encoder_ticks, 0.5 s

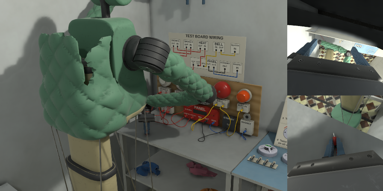R joints 57 5 -103 86 83 -97 -130, 462 151 16, -45 -36 -82, -63 78 0, 11. L joints 126 18 -108 68 123 -97 47, 882 37 812, 0 0 -100, 0 -100 0, 110. Torso joints 923. Camera -861 -1030 921, 70 63 -34, 65 -76 -6
2691,2102,874,3032,2989,944,565,11,3476,2250,814,2824,3447,947,2582,110,923

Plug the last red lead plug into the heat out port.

2698,2168,937,3103,3047,971,724,0,3476,2249,814,2824,3447,946,2583,110,923
